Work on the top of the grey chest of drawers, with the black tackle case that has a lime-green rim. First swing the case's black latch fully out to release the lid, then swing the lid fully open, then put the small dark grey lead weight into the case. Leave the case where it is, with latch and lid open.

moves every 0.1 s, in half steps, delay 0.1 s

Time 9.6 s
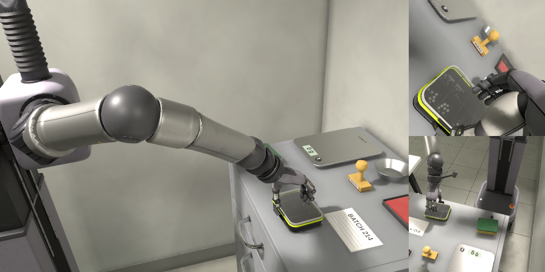C529 R541649421504600501596496527053t513507605i518572606m503573605r490573602e468561378

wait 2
R499500502
hold
R499504502
R499512502500502500500
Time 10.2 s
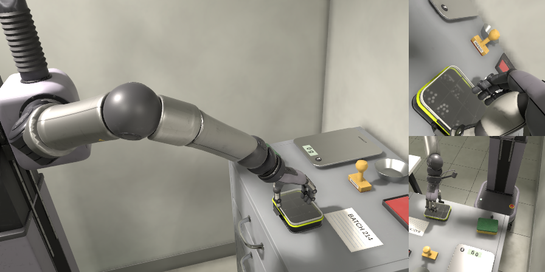C529 R541649421504600501596496527053t513507605i518572606m503573605r490573602e468561378

R499518502
R497518501499502497500
R494514501502500494500
R491508499501500491500
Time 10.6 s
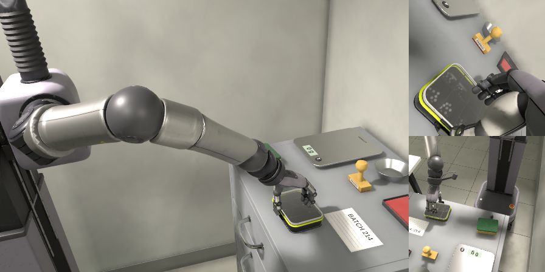C529 R541652421505600501596495526053t513507605i518572606m503573605r490573602e468564378

R488508497502500489500t500499500r500497500
R488508497503500488500t500505500i500496500m500498500r500495500
R489506498502500489500t500506500
R493504500502500494500
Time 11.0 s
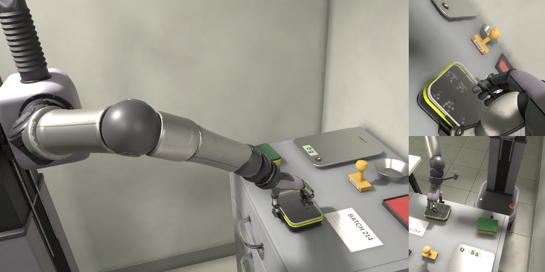C529 R540652421510599502596490526053t513507605i518573606m503573605r490570602e467567373

Rt500506499i500496500m500497500r500498500
Rt500507499i500494500m500496500r500497500
Rm500496500r500497500
Rt500504500m500496500r500496500
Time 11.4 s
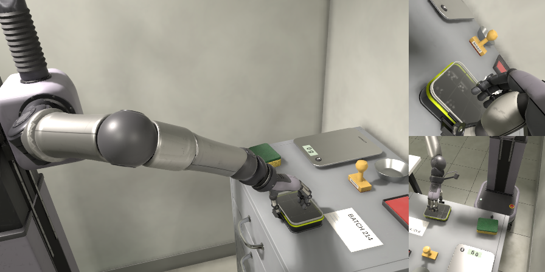C529 R539652421513599503596486526045t513512604i518569606m503570605r490566602e466569371

R497504501500500500500t500502500i500497500m500498500
R496506499501500496500t500501500i500498500
R493508500502498489500t501500500i500499500
R491508499504500483500
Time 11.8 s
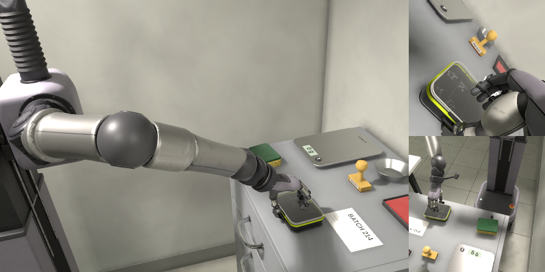C529 R539652421515599504595485526044t512512604i518568606m503568605r490563602e465571369

R491508499506500480500i500498500r500499500
R491508499505500477500t500496500i500502500m500501501r500502500
R491504499505500477500i500503500m500504500r500510500
R493502500505500482500
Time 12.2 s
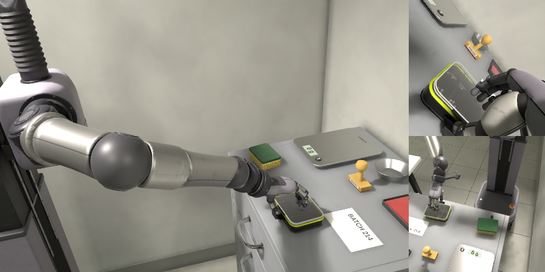C529 R538653421525597507593474525044t513512604i518568606m503568605r490563602e462577365

R494494498506500484500
R491476499504500483500t500497500i500502500m500501500
R483458496506500480500
R464448493506500480500
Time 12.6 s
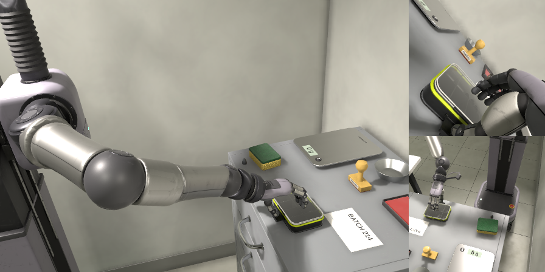C529 R537652420536593510589463524052t513507604i518572606m503572605r490572602e458582360

R450452488505500482500
R456468490503500488500
R474484495
hold
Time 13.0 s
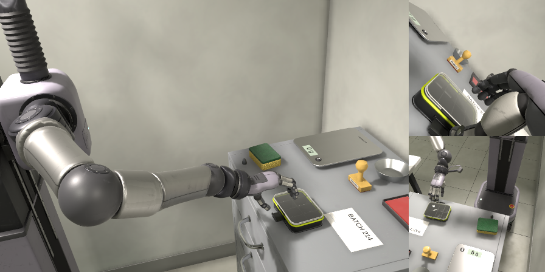C529 R531645419545589512586454523053t513506604i518572606m503572605r490572602e451583354

hold
hold
R499498502
Rt514512500i500504501m500513501r500511500
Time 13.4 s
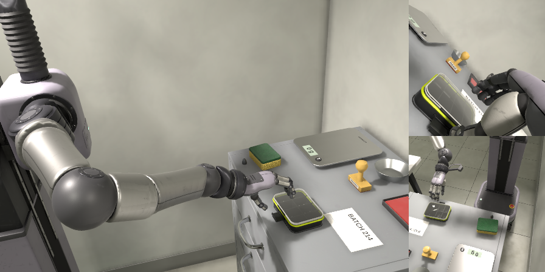C529 R531644418545588513585453523053t513506604i518572606m503572605r490572602e450583353

Rt516519501m500516500
Rt514529495i500505500m500515499r500510500
Rt509534486i500506499m500510499r500507500
Rt506534482r500506500
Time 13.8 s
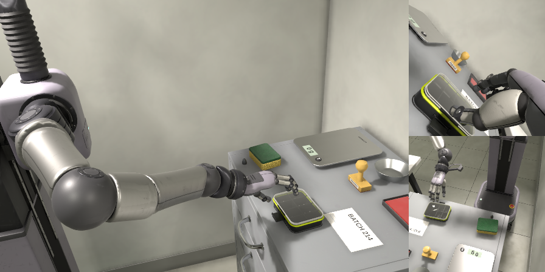C529 R531644418545588513585453523036t530535601i518579606m503590605r489585603e450583353

Rt502529478i500504500r500505499
Rt498523478
Ri500503500r500501500
Rt500507491i500505499
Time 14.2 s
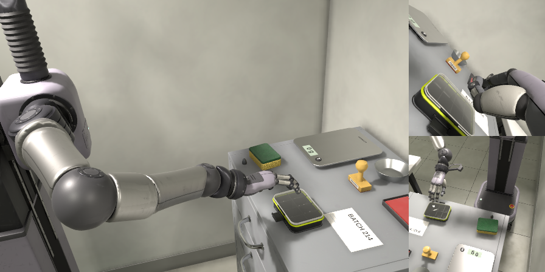C529 R531644418545588513585453523009t534566577i518583606m503592605r489590602e450583353

Rt507503493i500506498
Rt509503493
Rt509503492
Rt506503494
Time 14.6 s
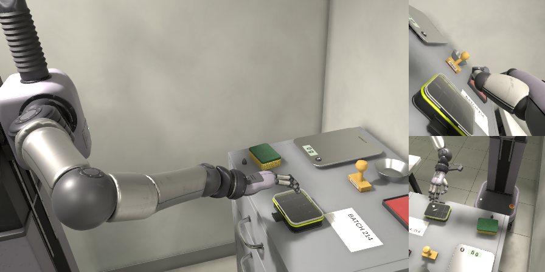C529 R531644418545588513585453523006t540571568i518587605m503592605r489590602e450583353

hold
R493504503501500498500
R470528502504500493500
R444554501511498488500
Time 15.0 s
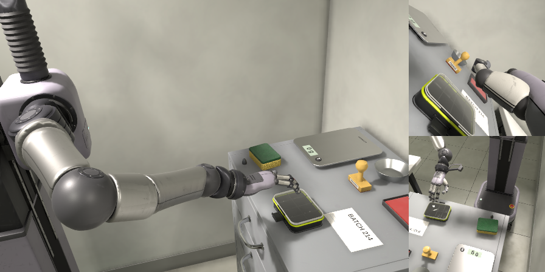C529 R529645419546588513585452523004t544574563i518587605m503592605r489590602e450584353

R433568496
R438564495507498493500
R462554496
R481548499
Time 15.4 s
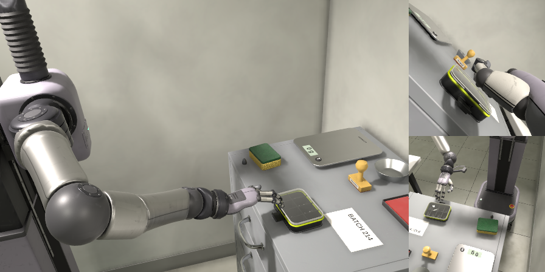C529 R520656418550585518582447521004t544574563i518588605m503592605r489590602e447589351

R496538502
R502530501
R505520503
R506514502
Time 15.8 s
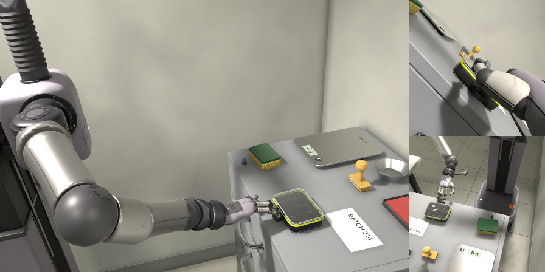C529 R519662418550585518582447521004t544574563i518588605m503592605r489590602e450591353

R505508503
hold
hold
hold
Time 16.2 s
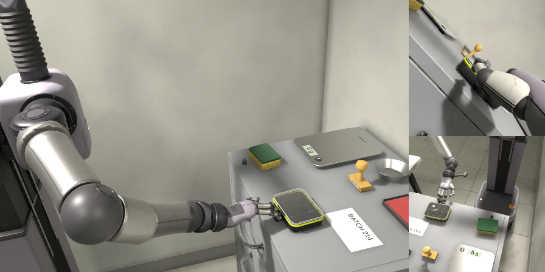C529 R520663418550585518582447521004t544574563i518588604m503592605r489590602e451591354

Rm500509498
Rm500516494
Rt499500500i500501500m501516494
Rm501515493
Rm502515491
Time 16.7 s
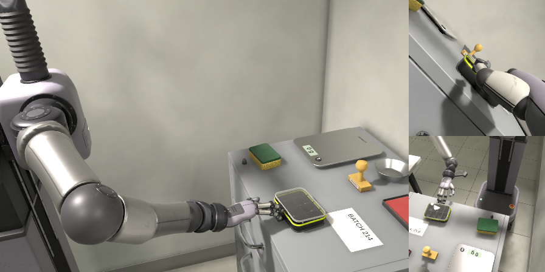C529 R520663418550585518582447521012t544574563i518590604m504607600r489590602e451591354

Ri500499500m501514490
Ri500498501m501513489
Rm500513488
Ri499494502m499510490
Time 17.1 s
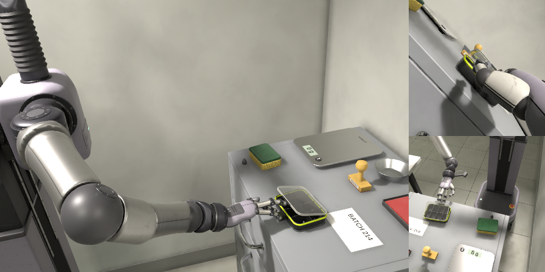C529 R520663418550585518582447521021t543574563i518589604m505626587r489590602e451591354

Ri499493502m497505496
Rm497499503
Rm497496506
Ri500496501m500497504
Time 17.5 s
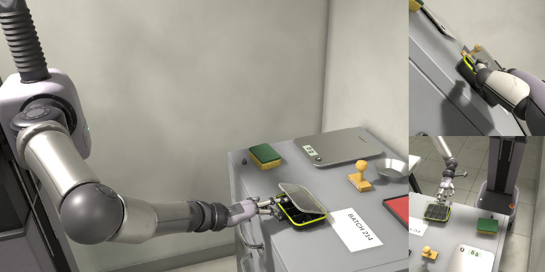C529 R520663418551584518582447521022t543574563i517586605m502630584r489590602e451591354

Ri501496501m502500501
Rm502492508
Ri501495502m501492507
Ri501494502m500495505
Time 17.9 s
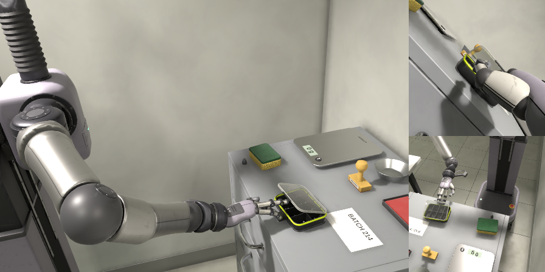C529 R520663418551584518582447521018t543574563i518586605m503624591r489590602e451591354

Ri500494502m500496503
Ri499498501m500496502
Ri499503499m500497501
Ri499509497m500498501
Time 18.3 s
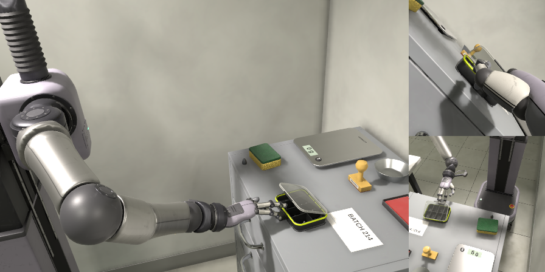C529 R520663418550585518582447521014t543574563i518583606m503617596r489590602e451591354

Ri499512496
Ri500512495
Ri500502499
Ri501498501
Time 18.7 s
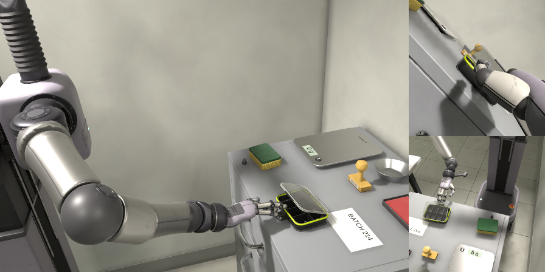C529 R520663418550585518582447521018t543574563i517593602m503616597r489590602e451591354

Ri501496502
hold
hold
R500492500496500499500
R503486502492498497500
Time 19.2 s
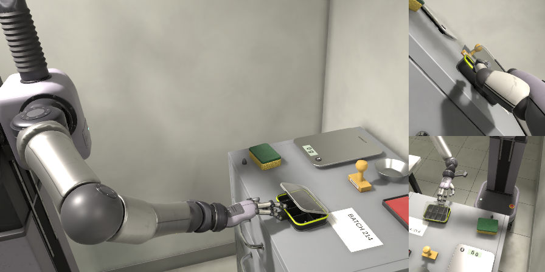C529 R520663418550585518582447521017t544574563i518589604m503616597r489590602e451591354

R516488506493498496500e502502501
R527494510496500495500
R528494512500500493500
R522488510501500491500
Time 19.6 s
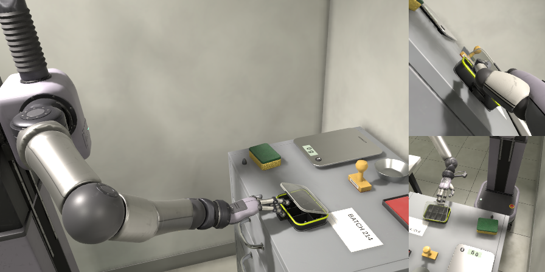C529 R523662419552584515581446523017t544574563i518589604m503616597r489590602e451591355

R516478508502500489500
R517470507
R522464507
R522466507501500498500m500500499
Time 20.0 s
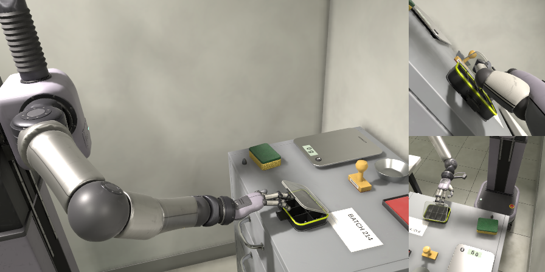C529 R527658420556581516578442523016t543574563i518589604m503616597r489590602e453591356

R523468508
R522472507m501501498
R521474509m501502498
R517480507
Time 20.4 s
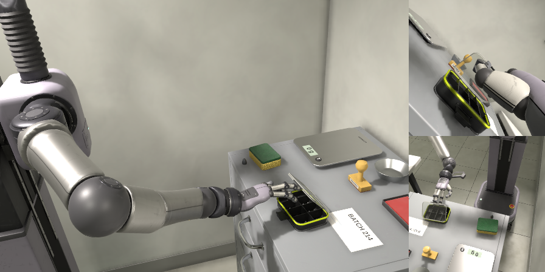C529 R531653421556581516578441522016t543574563i518589604m504615596r489590602e454589356

R511486505m500502500
Rm499500502
Rm499498503
Rm498498502
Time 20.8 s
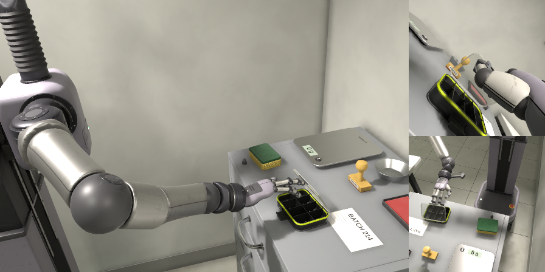C529 R533651421556581516578441522016t543574563i518589604m503616597r489590602e454588357

Rm500499500
hold
R501496503t509486514i500492501m501466507r500492500
R501488506499496502500t503467530i500488501m500463508r500488500
R503480507498496503500t482449538i500487501m500471504r500489500
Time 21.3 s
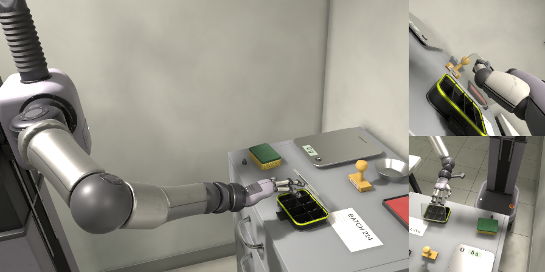C529 R533651421556581516578441522013t546571566i518587605m503607601r489588603e454588357

R503476507498496506500t462449528i500489500m500488500r500489500
R501478506i500490500m500488500r500489500
Rt480480503i500497500m500490500r500496500
Rt493495500i500497500m500495500r500496500
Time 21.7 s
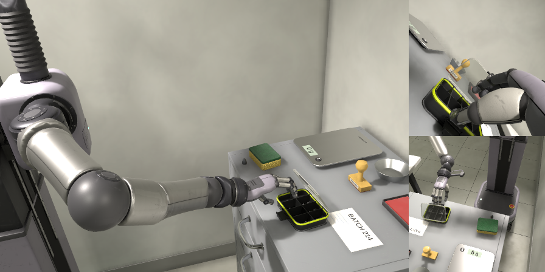C529 R533647422554583517579444524045t516514605i518570606m503573605r490571602e454586356

Rt498491500
Rt500506500i500490499m500497500
Rt500500499i500499500m500498500
hold
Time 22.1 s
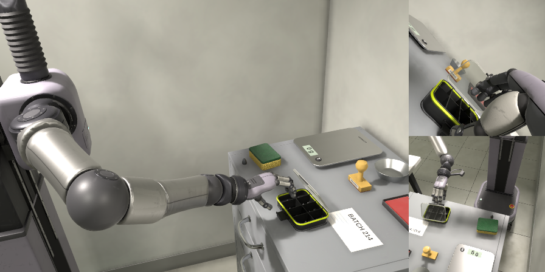C529 R533647422554583517579444524047t513508605i518566605m503569605r490569602e454586356

R501498503t500501499i500496500m500496500r500496500
R508502506498500503500t500510500i500488500m500488500r500488500
R519504508497500505500t500512500i500487500m500488500r500488500
R529508510497500508500t500511500i500494500m500492500
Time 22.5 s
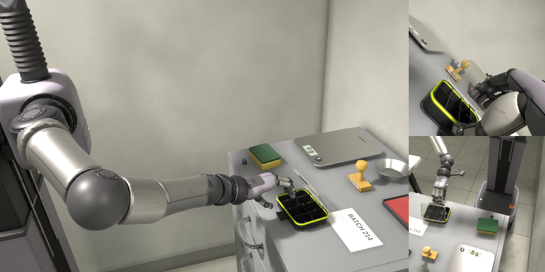C529 R534647423553583517579444525031t513515604i518558606m503560605r490561603e455586357

R536512512498500506500t500506500i500497500m500495500r500495499
R533516512498500506500
R528518512498500506500t500503500r500498500
R519520508t500505499i500496499m500498499
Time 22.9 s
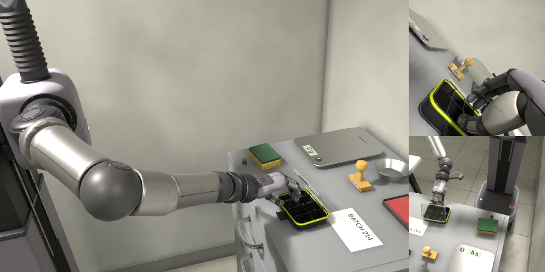C529 R539650424550585516581448525018t513523604i518553606m503554605r490554602e460585361

R511518505t500502500i500499500m500499500
R505512503
Ri500502500
hold
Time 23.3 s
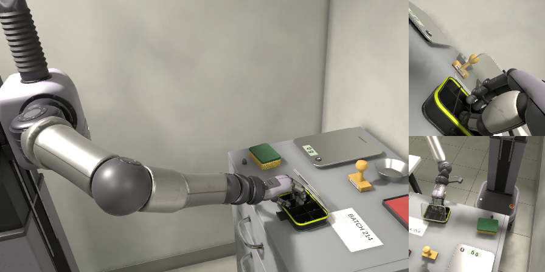C529 R541653425548586515582449526013t513527604i518552605m503553605r490554602e461586363

hold
R511490505t499489500i500508500m500509500r500508500
R522480507499500497500t499478500i500516500m500517500r500516500
R522474507500500500500t500466498i500523500m500521500r500522500
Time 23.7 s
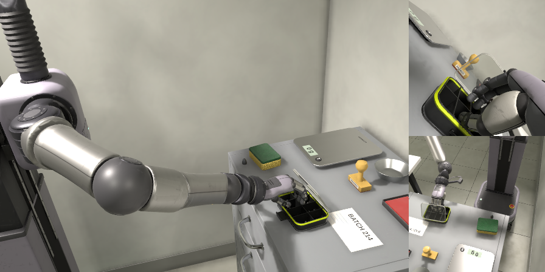C529 R543652425549586515582449526030t512518604i518560605m503561606r490561603e462585364

R511478505499500502500t500466497i500526500m500525500r500521501
R497486501498500506500t501469493i500521498m500523499r500521499
R489494498496500509500t501478492m500520498r500514499
R489502498496500514500m500508499e498486499
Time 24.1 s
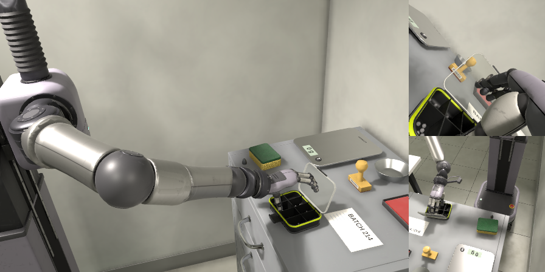C529 R544649426546587515583451526081t513481600i518586605m503589605r489587602e463583364

R496508499494500520500t502495497m500501500
R505510503493500524500t502505503
R511512505492500526500t500509505
R514510507491500528500t498511505m500499500
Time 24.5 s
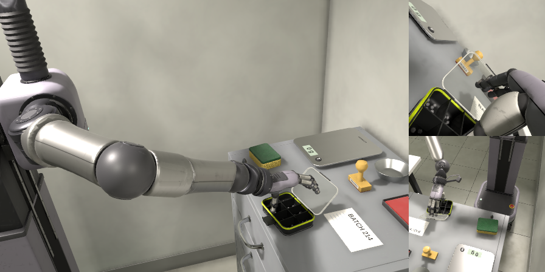C529 R544651425537592512588461527081t515479599i518586605m503591605r489590602e464580366

R514512507491500528500t498508503
R513512506491500528500
R511512505492500523500
R509510504493500522500
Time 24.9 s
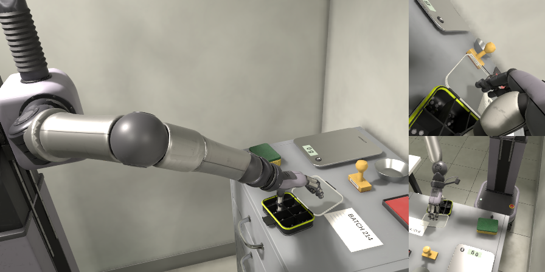C529 R546654426521597507593478529081t513489603i518586605m503590605r489590602e469572375

R508506503493500517500
R505504503496500514500
R503498502496500509500
R499482502499500502500
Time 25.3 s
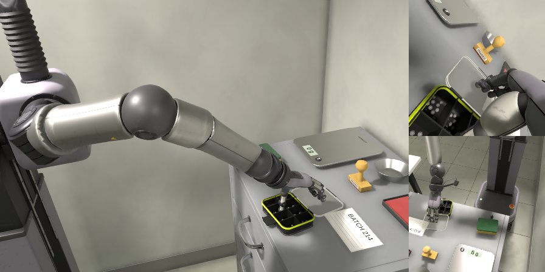C529 R547655426511599504595488530081t513489603i518586605m503590605r489590602e473566385

R496458499502500494500e484482480
R485430497502500489500e469472456
R479416496503500488500e461458455
R481432497e469464470
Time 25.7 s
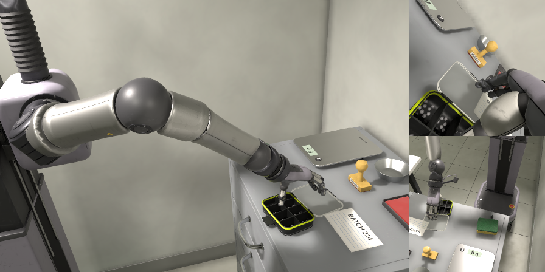C529 R546646426515599505594484530081t513489603i518586605m503590605r489590602e469560382

R488462499
R494488501
hold
hold
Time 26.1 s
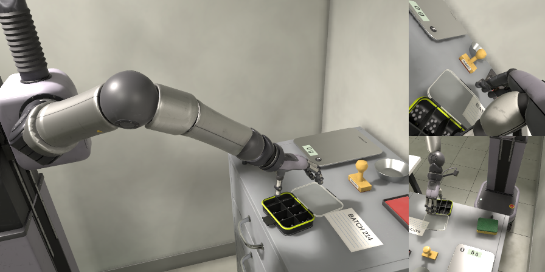C529 R544641426517598505594482530081t513489603i518586605m503590605r489590602e467557380

hold
hold
hold
R499496502
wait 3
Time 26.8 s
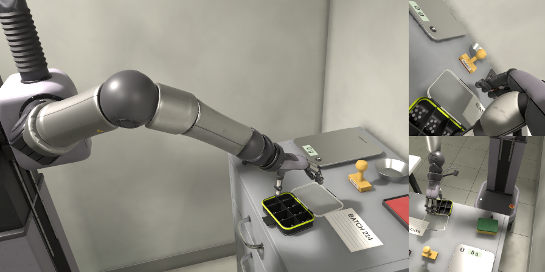C529 R544641426517598505594483530081t513489603i518586605m503590605r489590602e467557381

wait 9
R488494521500502500500t500504501i499500500m500498500r500498500
R477490545t500515501i500492500m500489500r500490500
R462482578500504500500t500516501i500490500m500487500r500488500
R453478601500504500500t500513500i500491499m500487500r500489500
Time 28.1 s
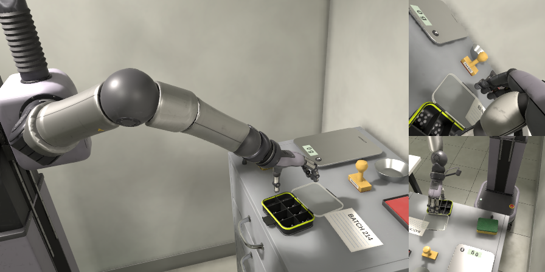C529 R542640431517598505594483528066t513501605i517578606m503581605r489581602e467556382

R445478615500506500500t500512500i500491499m500488500r500488500e514484548
R443482618500506500500t499506500i500489500m500488500r500488500e516486556
R443494618500506500500t500507500i500495500m500495500r500490500e520494564
R443504618t500504500i500495500m500495500r500495500e522498575
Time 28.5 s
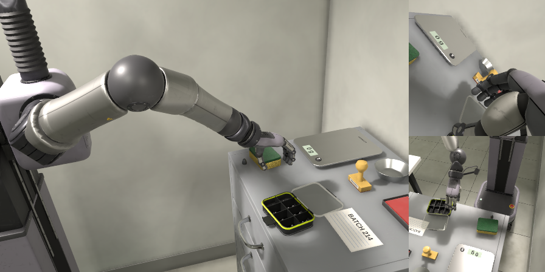C529 R533637450517598505595482525043t513512604i517567605m503567605r489567602e470553391

R441516617500504500500t500504500i500498500m500499500e526508584
R444524617500506500500t501514498i500492499m500496499e526514591
R445532615500506500500t500503500i500498500m500499500e525524596
R449536610500506500500t500497500i500501500m500499500
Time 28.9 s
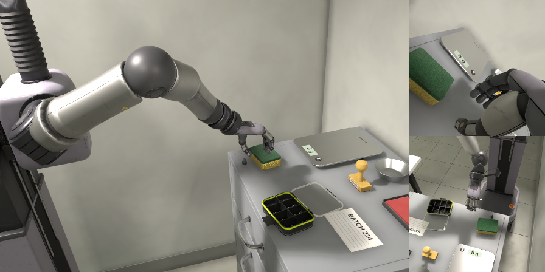C529 R524640467517598504596483522031t513520604i517562605m503565605r490565602e473554402

R455532593
R465524571
R478514541500502500500
hold
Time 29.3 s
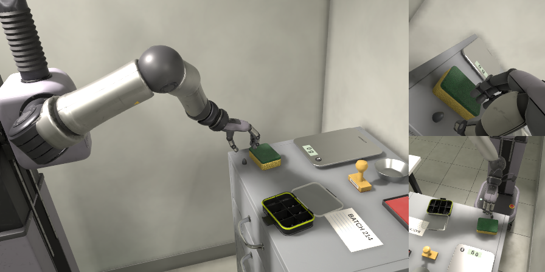C529 R517645483517599503596483520037t513515604i517565605m503565605r490565602e476559418

hold
hold
hold
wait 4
R496520499t500505500i500496500m500496500r500495500
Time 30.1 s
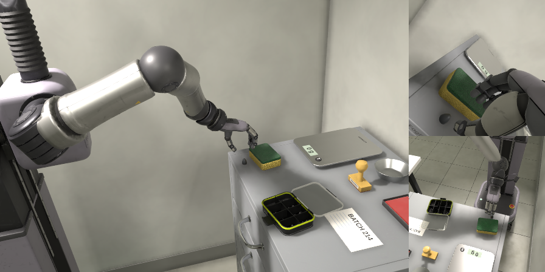C529 R516646483517599503597483520037t513515604i517565605m503565605r490565602e476559419

R493540500
R493554500i500496500m500496500r500495500
R499550502t500503500i500496500m500496500r500495500
R504542501t500503500i500496500m500496500r500495500
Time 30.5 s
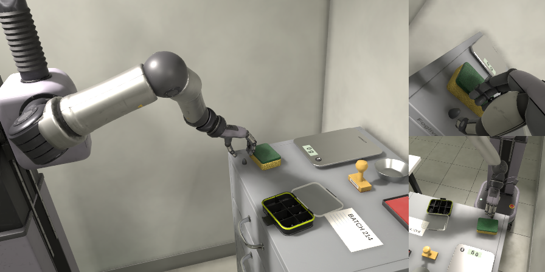C529 R516653483517599503597483520028t513519604i517560605m503560605r490559602e477564421

R506534502t500503500i500496500m500496500r500495500
R503522502t500503500i500496500m500496500r500494500
R502510501t500504500i500496500m500496500r500494500
Ri500496500m500496500r500494500
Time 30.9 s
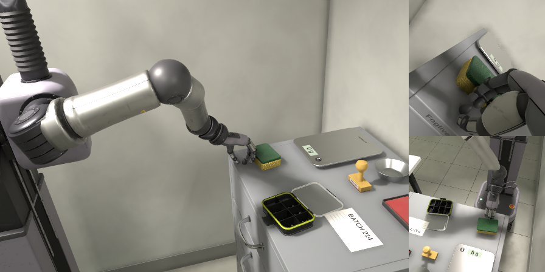C529 R517658484517599503597483520019t513523604i517555605m504555605r490552602e478567422

Rt500504500i500496500m500496500r500494500
Rt500504500i500496500m500496500r500494500
Rt500504500i500495500m500496500r500494500
Rt499504500i500495500m500496500r500494500
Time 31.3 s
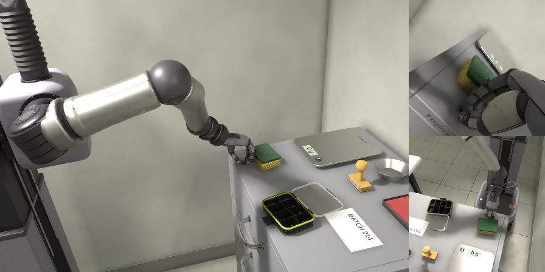C529 R517658483517599503597483520011t513527604i517550605m504550605r489546603e478567422

Rt499504500i500495500m500496500r500494500
Rt500499500i501500500m500496500r500499499
Rt500499500m500496501
Rt500502499i500499499m500497500r500501500
